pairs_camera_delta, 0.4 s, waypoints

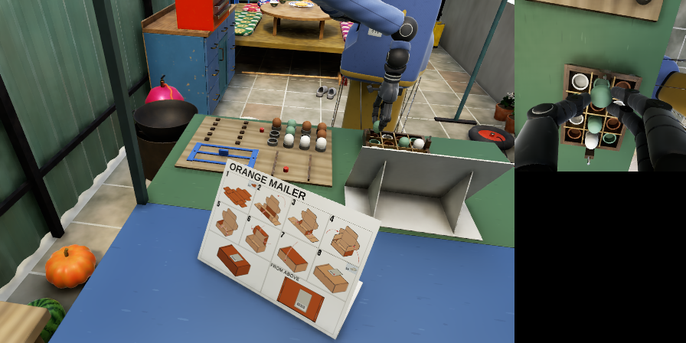R 502 -200 1423, -3 81 58, 9 -58 81, 28, tips 0 -27 177, 15 27 178, -15 22 178. Base. Camera 1604, 3 -81 -59

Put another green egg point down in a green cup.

position x=+1 y=+17 z=+14 grip=-15 thumb thumb_x=+0 thumb_y=+9 thumb_z=-3 index index_x=+0 index_y=-8 index_z=-2 middle middle_x=+0 middle_y=-6 middle_z=-2 | base forward=+0 left=+0 turn_left=+0.0
